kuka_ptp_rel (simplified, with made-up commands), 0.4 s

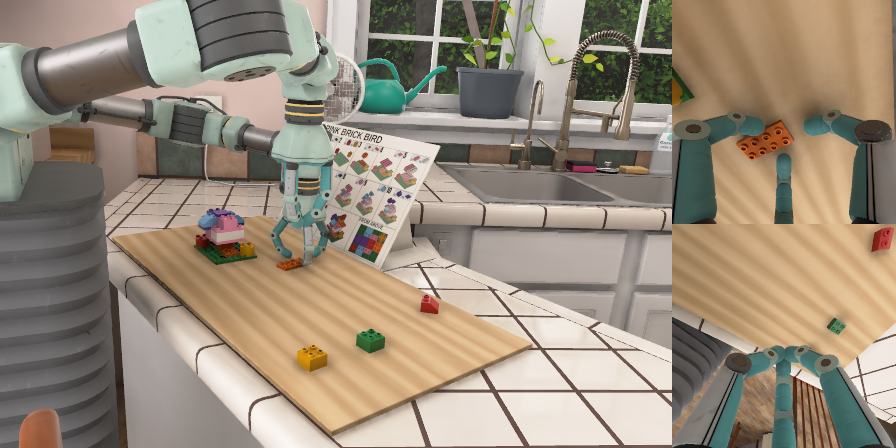R joints 112 34 -108 100 -103 98 -75, 499 -169 193, -1 0 -100, 29 -96 0, 0, tips 0 -7 146, 5 5 147, -8 4 147. L joints 79 15 -87 64 -132 103 37, 602 95 17, -1 0 -100, 94 35 0, 47, tips 0 32 133, 27 -16 133, -27 -16 132. Torso joints 351. Base. Camera 204 -989 442, 38 88 -28, 92 -39 5

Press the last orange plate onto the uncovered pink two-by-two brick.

L: PTP_REL {A1 -0.42, A2 0.45, A3 0.29, A4 0.68, A5 -0.14, A6 -0.67, A7 0.47}
L: GRIP(47.4)
